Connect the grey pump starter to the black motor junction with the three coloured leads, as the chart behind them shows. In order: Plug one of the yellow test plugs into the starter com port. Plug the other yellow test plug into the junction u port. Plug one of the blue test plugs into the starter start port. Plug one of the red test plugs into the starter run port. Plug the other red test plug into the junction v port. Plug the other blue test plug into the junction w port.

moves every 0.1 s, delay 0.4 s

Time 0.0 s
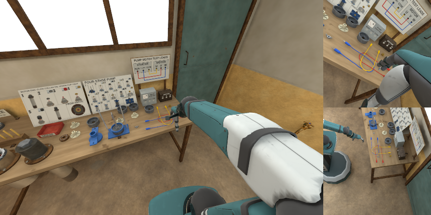C539 R518617361499600500484500599096t515488623i521606624m504606625e540536250 E492540

hold
B500500497
B502500491
B503500481
B505500471
R501500500 B506500461
B508500452
B510500444
B511499437
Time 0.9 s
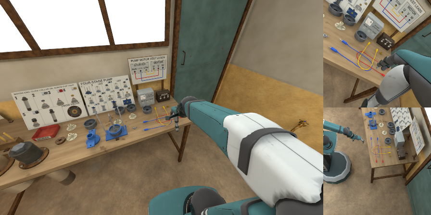C539 R518617361499600500484500599096t515488623i521606624m504606625e541536250 E492540

B512499430
R501500500 B512499425
B513499422
B514499419
B514499416
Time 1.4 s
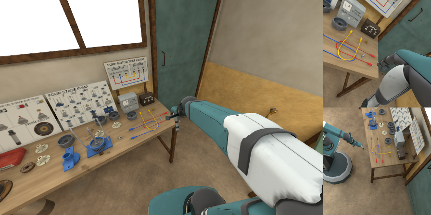C539 R518617361499600500484500599096t515488623i521606624m504606625e541536249 E492540

B514499415
B514499415
B515499416
B514499419
B513499422
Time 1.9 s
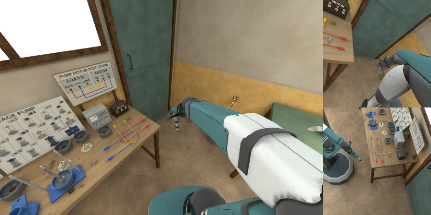C539 R518617361499600500484500599096t515488623i521606624m504606625e541536249 E492540

B512499427
B511499434
B510499441
B509499448
B508499456
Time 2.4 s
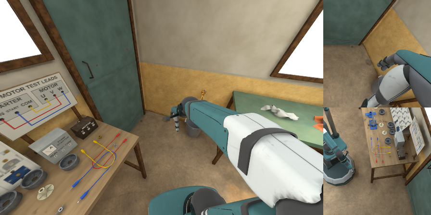C539 R518617361499600500484500599096t515488623i521606624m504606625e541536249 E492540

R500500500 B506500465
B504500475
B502500485
R499500500 B502500494
B507500503
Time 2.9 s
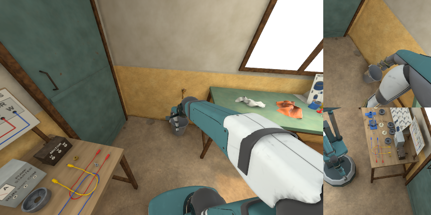C539 R518617361499600500484500599096t515488623i521606624m504606625e541536250 E492540

B517500512
B529500521
B541501529
B551502536
R499500501 B558502541
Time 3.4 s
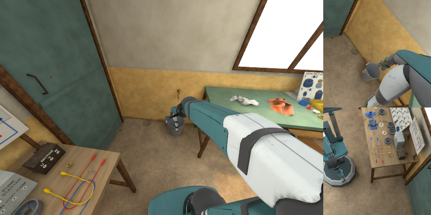C539 R517617361499600500484500599096t515488623i521606624m504606625e540536250 E492540

B564502543
B567503546
B569503548
B568503546
B565503543
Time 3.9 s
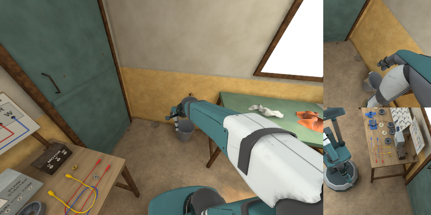C539 R517617361499600500484500599096t515488623i521606624m504606625e541536247 E492540

B560502541
B553502535
B544502530
B534501522
B522501513
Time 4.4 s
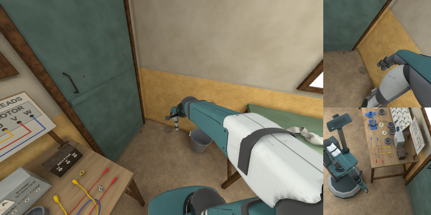C539 R517617361499600500484500599096t515488623i521606624m504606625e541536247 E492540

R501500499 B510500506
hold
hold
hold
R500500501
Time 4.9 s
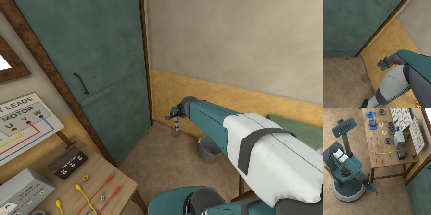C539 R517617360499600500484500599096t515488623i521606624m504606625e541536249 E492540

hold
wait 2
E505501
E523505
E552511
E586518
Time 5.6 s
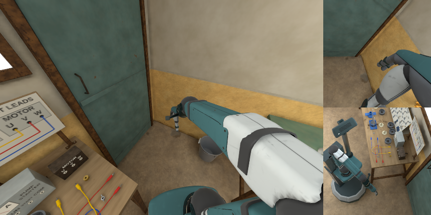C539 R518617361499600500484500599096t515488623i521606624m504606625e540536250 E492540

E617525
E641530
E655533
E660534
E653532
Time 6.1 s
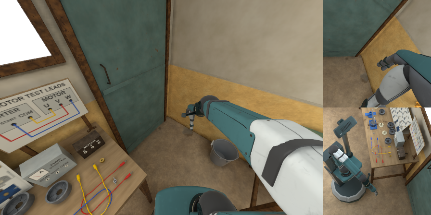C542 R546616354499600500507500600096t515488623i521606624m504606625e544535241 E505542

E637529
E611524
E579517
hold
hold
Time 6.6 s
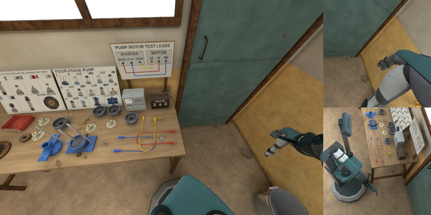C552 R620613286500600501576500565096t515488623i521606624m504606625e538532208 E550552

hold
hold
hold
hold
hold
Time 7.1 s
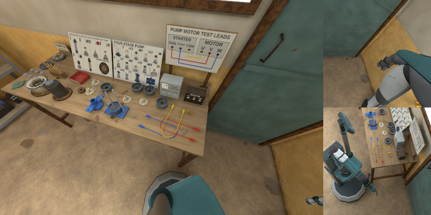C556 R631611243500600501593500536096t515488623i521606624m504606625e527531198 E570556

hold
Ri498500500m500487500
Ri496500500m500461491
Ri495500500m501444468
Rm502454454
Ri498500500m502477460
Rm501494479
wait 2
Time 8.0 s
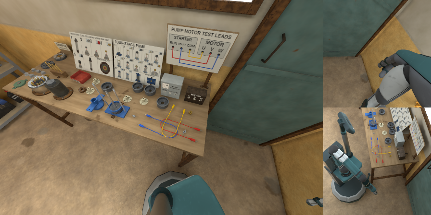C556 R631611243500600501594500535083t515488623i518606624m504566615e527531198 E570556

R494503509499496499500t500509501i500491501
R488505519499491499500t500511501i500489501
R480508532498485498500t500513501i500487500
R473510541497480497500t500511496i499487490
R466511549497476496500t500512490i500486484
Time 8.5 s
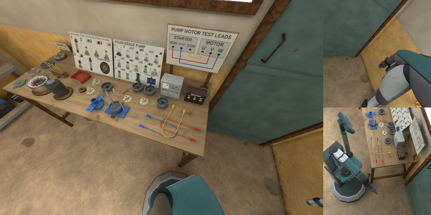C556 R631611243500600501593500535071t515488623i516605624m506543575e527531198 E570556

R460511554497473496500t501513483i501489484
R456511556498472495500t500510486i501490492
R454512556498472495500t500511491i501489497
R451513554498472495500t501510497i501495500
R450513552499473495500t501505499i501495500
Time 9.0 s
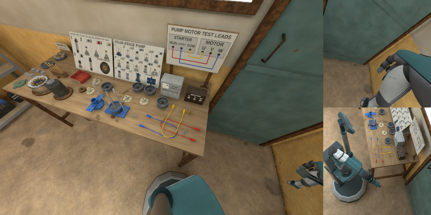C556 R621616258505600497580498561041t515507621i515582616m506543575e528531195 E570556

R448513551499473495500
R448513551500474495500
R448513551500475495500t500501500
R447513550500475495500t500501500
R448513551501476494500t500503500
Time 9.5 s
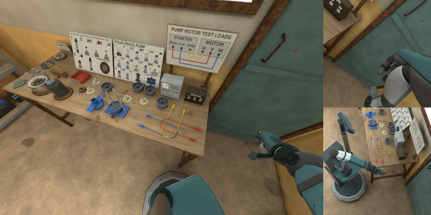C556 R599622284517599497541496591019t517523607i517570608m506543575e536530195 E570556

R449514551502478494500t500500499i500498499m500500499
R450514551502479495500t500504499i500494498m500500497
R450513551501480494500t500501499i500498499m500500499
R451513551502481494500t501501501i500502501m500500501
R452513551502482494500t500500501
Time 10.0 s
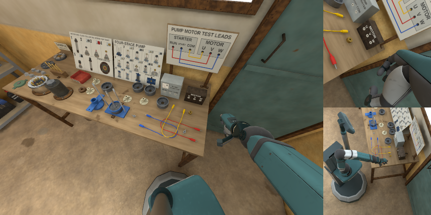C556 R575628309527596505497496600016t517524607i517568608m506543575e544529208 E570556

R452513550503483494500
R452513550503483494500
R452514550503484494500
R453513550503485494500
R455513548503487495500
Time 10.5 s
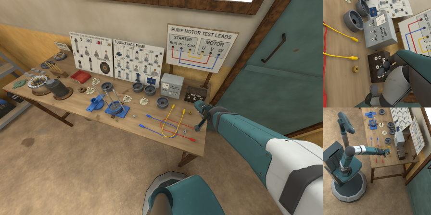C556 R553635336534593517463496593014t517526606i517567608m506543574e544533230 E570556

R458512545504488495500
R464511539504489495500
R470508532503491496500
R476506524502494497500
R483504517502496498500
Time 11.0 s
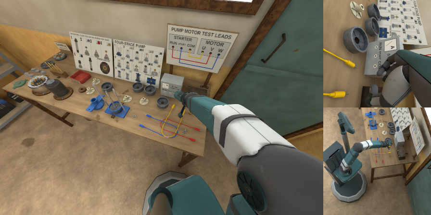C556 R530642361537588530439499579014t517527607i517568608m506543574e538544252 E570556

R490502509
R496501503501499500500
hold
hold
R497504502
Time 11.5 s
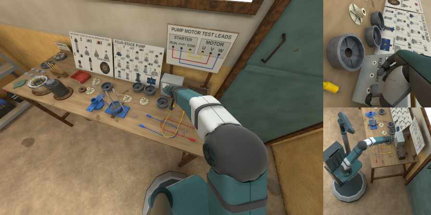C556 R517646377538584538429500570014t517527607i517568608m506543574e532554264 E570556

R494509504501499500500
R491517507501498499500
R490522508501497499500
R492524506
R495522503
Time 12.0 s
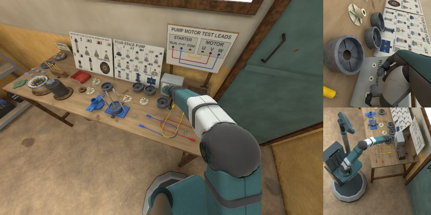C556 R515647378538584539428500569014t517527607i517568608m506543574e532556265 E570556

R497518501
R498514500
R497507498500499500500
R496502495
R494500492500499500500
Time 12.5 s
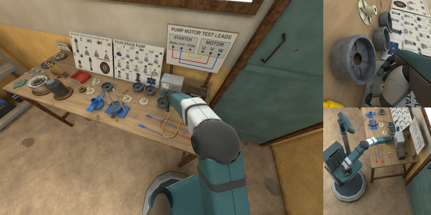C556 R511658381537583541426500567014t517527607i517568608m506543574e529562270 E570556

R493500491500498500500
R492500490
R492499491500498500500
R492499491i500499499
R493500491500498500500t501500499
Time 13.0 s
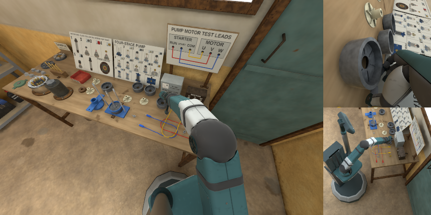C556 R509661379537583542425500566014t516526607i517568608m506543574e528563271 E570556

R494500493
R496499495
R499494499
R502489502
R506482501500501500500
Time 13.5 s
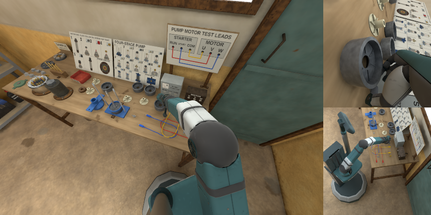C556 R505661375536583543423500564014t517526606i517568608m506543574e527561269 E570556

R510480499499502501500
R516488494498504502500
R521500489497506502500
R523506488497506503500
R522506490498506502500
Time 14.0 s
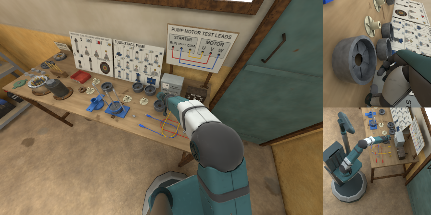C556 R506656374536583543424500564014t517526606i517567607m506543574e528559267 E570556

R517504492498505502500
R512503494
R507501497
R503501498500501500500
hold
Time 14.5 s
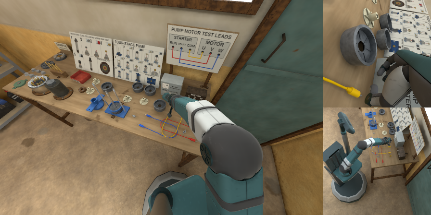C556 R516656369536586536430500572014t517526606i517567607m506543574e531555264 E570556

hold
R502505498501499499500
R505510495502498498500
R506515493502498497500
R505516493502498498500
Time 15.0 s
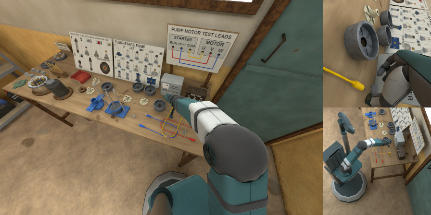C556 R518657368536587534432500573014t517526606i517567607m506543574e533554263 E570556

R503515496
R502511498501499499500
R501506499
hold
hold
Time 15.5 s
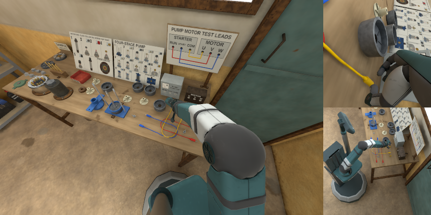C556 R521663366538584538430500571014t517526606i517567607m506543574e533555264 E570556

hold
R500501500
R500503500
R500505500
R501506500
R500506499
R500507499t500500501
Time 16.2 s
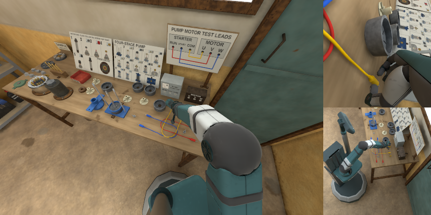C556 R521665365539584539429500571014t517526606i517567607m506543574e533556266 E570556

R501507500i500500501
R500500500500500500500i500501501
R501500500
hold
hold
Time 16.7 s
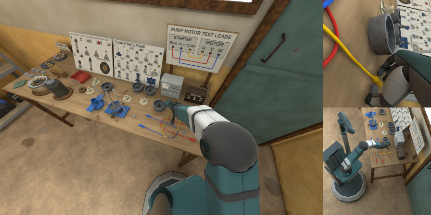C556 R520667366538584539430499571014t517526606i517567607m506543574e533557267 E570556

hold
hold
R503500501499499499500
R504500502t500505500i500496500
Ri500495500
R502501501500500500500
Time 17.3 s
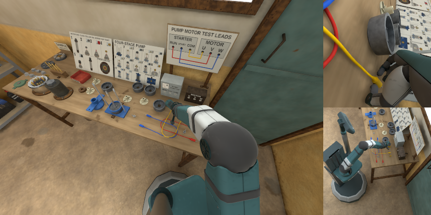C556 R521667365538584539430499571013t517527606i517567608m506543574e533557267 E570556

Ri500495500
Ri500495500
Rt500501500
Rt500503500i500495500
Rt501500500i500499500
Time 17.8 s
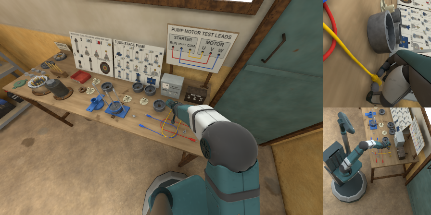C556 R521667366539584538430500571007t517531606i518563608m506543574e533558267 E570556

Rt501505497i501495497m500500499
Rt501511494i502490494m500500497
R501500499t502515492i503486492
R500495499t501513493m500500497
R500489500t501512494m500500497
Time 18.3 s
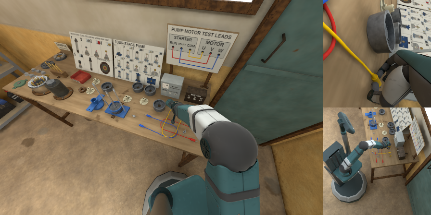C556 R522667366539584538430500571004t517532607i518560608m506543574e533558267 E570556

R500484500t500508496i502490495m500500497
R501484500t500505498i502492497m500500497
R501491500m500500497
Ri501493496m500500497
R500499500m500500497
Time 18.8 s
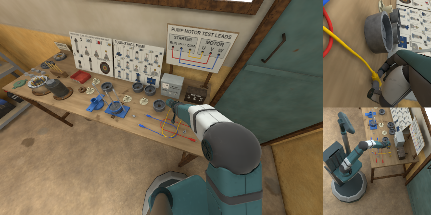C556 R522664366539584538430501571001t518535606i518559608m506543570e533556266 E570556

hold
Rm500501498
hold
R500499502498498497500
R499496504495494494500
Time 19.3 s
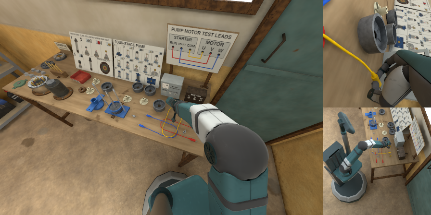C556 R522661366539584538430501571002t518534606i518558608m506544565e534554264 E570556

R499493507491489489500
R498489511488484485500
R498488512486481483500
R499488511486481484500t500507497i502492495m500501499
R500490511488483487500t500509496i502490494
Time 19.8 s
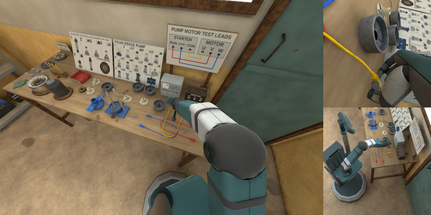C556 R522660367542583536426508567002t518534606i518558608m506545563e533555264 E570556

R501495511490486490500t500511495i502489493
R501501511493491494500t501512494i502487492
R502505510496496497500t501514493i503486491
R503505507i502485490
R502503504t501512494i500487491
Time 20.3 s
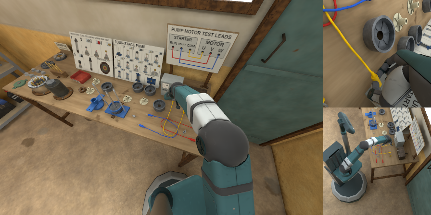C556 R521654373553578534416542536002t518534606i519558608m506545563e532560269 E570556

Rt501508497i500490494
Rt501505498i500493495
hold
R500499501498501500500
R501499504493504501500
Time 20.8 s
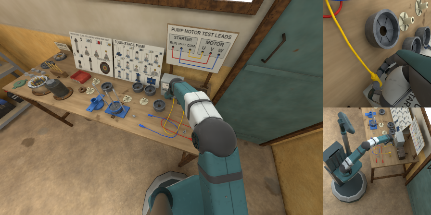C556 R522656377554577533416547528002t517534606i519558608m506545563e531567274 E570556

R502500506492505501500
R503500506
R503499505499501500500i502492495
R502499505i501493496
R502500506
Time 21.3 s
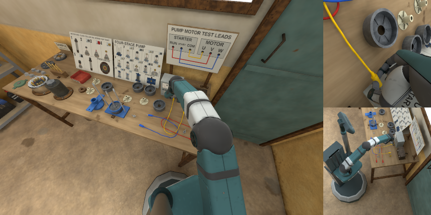C556 R523656377555579526417548528002t518534606i518558608m506545563e531569275 E570556

R502500506t500507497i502491495
R502499504500500500500t499509496i502490494
Rt499511495i502488493
Rt499513494i502487492
Rt500515492i503486490
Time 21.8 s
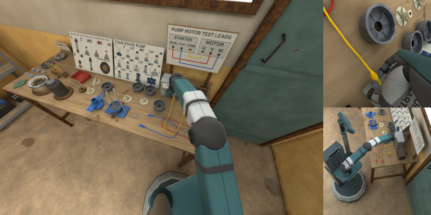C556 R523656380555580523418549529003t519534606i518558607m506545563e532574278 E570556

R501499500
R500500498
R499499495t501511494i501487492
R498499494500499500500t501507497i501491495m500500499
R498500494t501505498i500493496
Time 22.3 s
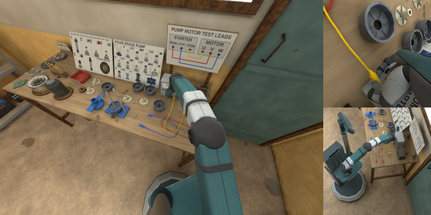C556 R524656380555580523418549529002t518534606i520558607m506545563e531575279 E570556

R498500495
hold
Rm500500501
hold
hold
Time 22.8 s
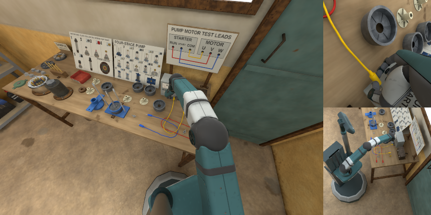C556 R523656378555580524417549528002t518534606i519558608m506545562e531573277 E570556

R500501501
R501502502
R501503503
R501502503
hold
hold
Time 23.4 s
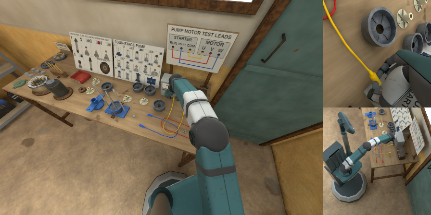C556 R523656378555580524417549528003t518534606i519558607m506545563e531572277 E570556

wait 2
R500500500
R500500501
R500500503
R501499504
R502499504500501500500
R502499503
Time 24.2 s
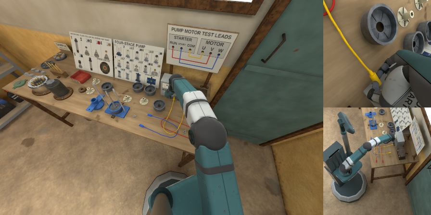C556 R523657379555580524417549528003t518534606i519558607m506545563e531574278 E570556

R501499503
hold
Rt500507497i501492495
Rt500509496i502490494
Rt500511495i502489493
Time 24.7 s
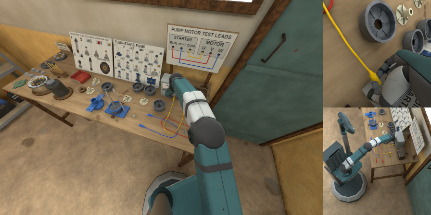C556 R523657381555580523418549529003t518534606i519558607m506546563e531576279 E570556

Rt501512494i503488492
hold
R501499501t502517491i504484489
R501498501t502519489i504482487
R501497501
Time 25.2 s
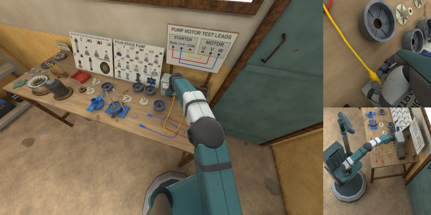C556 R523657381555580523418549529002t518534606i519557607m506546563e531577279 E570556

R502497502
R502498504
R502498505
R502498504
hold
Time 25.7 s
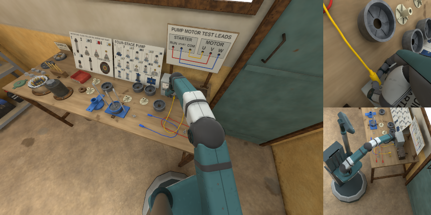C556 R524657381556580523418549528002t518534606i519558607m506546563e531577279 E570556

hold
Rt501512494i502488493
R501499500t500502499i500498499
Rt500498500i500502500
Rt500496500i500504500
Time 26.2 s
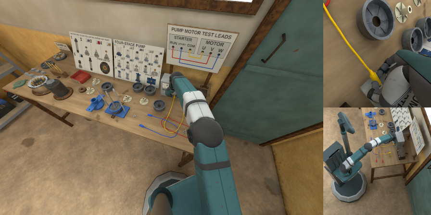C556 R524657382556580523418549528002t518534606i519558607m506546563e532578280 E570556

Rt500495501i500504500
Rt500497500
R499501498501499500500t500499500i499502500m500499504
R499502497502498500500i499502500m500499506
R498501496503497499500m500500506
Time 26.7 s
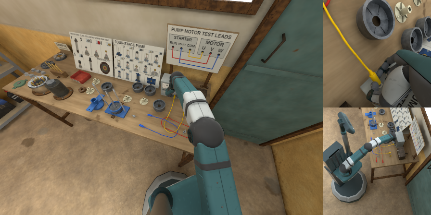C556 R524656382556580523418549529007t518531606i519561608m506546563e532578280 E570556

R498501496503497499500t499500500m500500506
R499501497502498499500m500499505
R499501498502498500500m500499504
R500500499501499500500
hold
